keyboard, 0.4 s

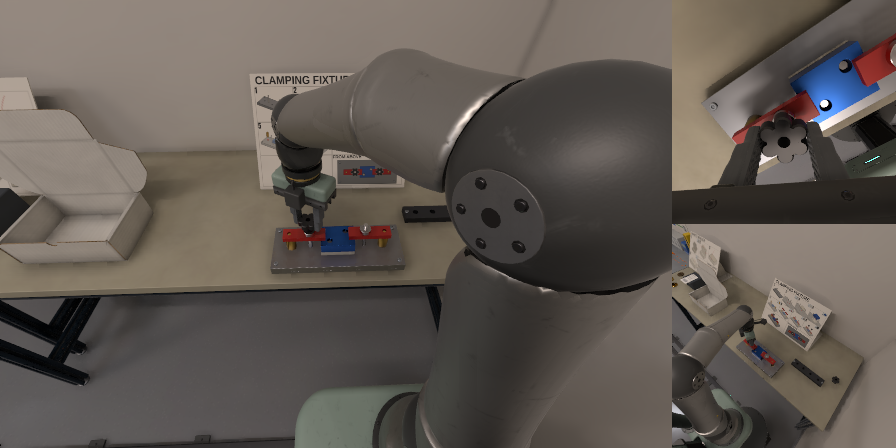R -59 437 398, 0 100 0, 90 0 -43, 39. Camera 547, 0 75 66, 100 0 0

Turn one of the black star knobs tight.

> e47 x10
